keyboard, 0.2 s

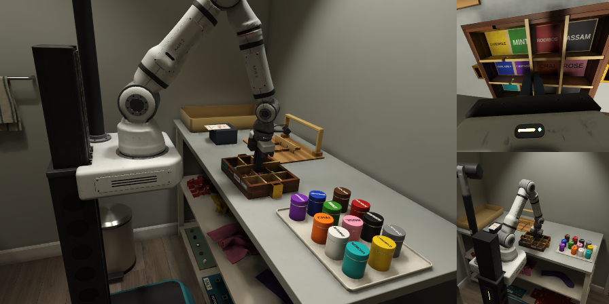R 121 439 1015, -7 98 18, 37 19 -91, 4. Base. Camera 497, 1 36 93, 100 -4 0

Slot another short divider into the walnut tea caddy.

> a1 f1 w2 k2 l1 x4
